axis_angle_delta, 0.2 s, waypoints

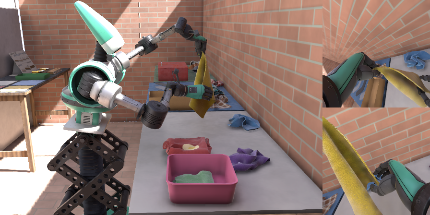R 586 147 210, 54 71 -45, 84 -49 25, 32, tips 15 24 124, 21 70 126, 4 70 125, -13 71 122, -28 73 109. L 569 214 409, 12 28 -95, -82 -51 -25, 0, tips 15 -45 125, 22 -54 127, 3 -48 125, -12 -47 122, -28 -49 109. Base. Camera 348 -1544 600, 0 96 -27, 100 0 -2

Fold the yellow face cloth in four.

right gripper: 3.2; thumb: 0.0 0.0 0.0; index: 0.0 0.0 -0.1; ring: 0.0 0.0 0.0; little: 0.0 0.0 0.0
left position: 0.0 0.0 0.0; rotation: -0.14 -0.12 0.98 0.1; thumb: 0.5 -4.0 -2.2; index: -0.4 2.7 -1.3; middle: 0.2 1.1 -0.6; ring: 0.0 0.0 0.0; little: 0.0 0.0 0.0
base: 0.0 0.0 0.0
